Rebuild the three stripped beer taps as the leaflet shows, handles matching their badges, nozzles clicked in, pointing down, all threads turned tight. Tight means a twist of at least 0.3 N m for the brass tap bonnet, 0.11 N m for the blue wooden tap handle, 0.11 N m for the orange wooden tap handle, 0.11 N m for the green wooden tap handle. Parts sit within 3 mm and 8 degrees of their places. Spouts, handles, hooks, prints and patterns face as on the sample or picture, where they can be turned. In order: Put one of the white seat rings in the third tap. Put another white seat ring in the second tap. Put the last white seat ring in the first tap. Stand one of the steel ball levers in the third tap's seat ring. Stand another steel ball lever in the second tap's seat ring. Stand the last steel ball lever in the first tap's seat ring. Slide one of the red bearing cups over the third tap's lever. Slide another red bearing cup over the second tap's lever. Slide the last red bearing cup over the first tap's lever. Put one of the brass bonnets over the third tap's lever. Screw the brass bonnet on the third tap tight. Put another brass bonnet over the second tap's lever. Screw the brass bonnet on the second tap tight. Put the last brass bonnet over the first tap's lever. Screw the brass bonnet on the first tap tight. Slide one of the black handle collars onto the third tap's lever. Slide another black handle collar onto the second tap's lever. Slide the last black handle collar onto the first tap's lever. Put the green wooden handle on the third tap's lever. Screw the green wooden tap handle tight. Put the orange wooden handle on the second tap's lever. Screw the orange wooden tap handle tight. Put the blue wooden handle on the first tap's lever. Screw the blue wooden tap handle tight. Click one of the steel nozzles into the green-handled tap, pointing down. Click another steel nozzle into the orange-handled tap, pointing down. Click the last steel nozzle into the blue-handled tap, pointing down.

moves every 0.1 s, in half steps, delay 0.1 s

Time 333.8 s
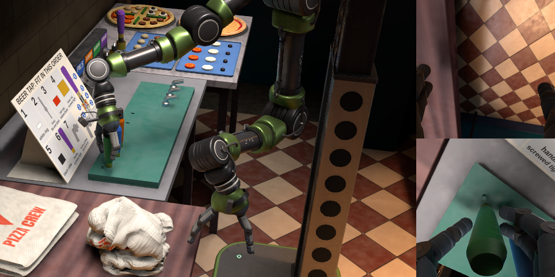C530 R440734635501600500447500585028t500477646i512523647m488522647e503652687 L521740544488598485599510487126t500575645i512426647m488426647e564693623

Rt500506500i500495500m500494500
Rt500505500i500495500m500494500
Rt500506500i500495500m500494500
Rt500500499i500495500m500499499
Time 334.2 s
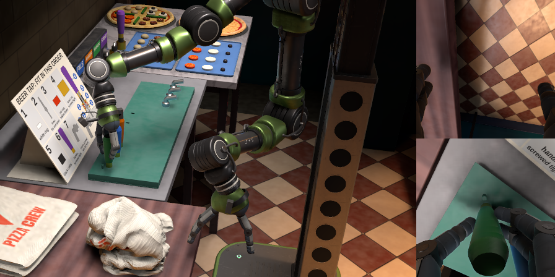C530 R440734634501600500447500585019t500481646i512518647m488517648e503652687 L521740544488598485599510487126t500575645i512426647m488426647e564693623

Rt500504498i500498499m500496498
Rt500509496i500495498m500492497
Rt500514495i500493497m500490496
Rt500511497i500494498m500492498
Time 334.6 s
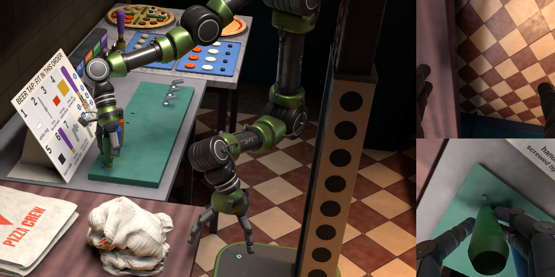C530 R440734635501600500447500585017t500482645i512518647m488516647e503652687 L521740544488598485599510487126t500575645i512426647m488426647e564693623

Rt500509497m500492497
Rt500509497i500493497
Rm500491497
Ri500492497
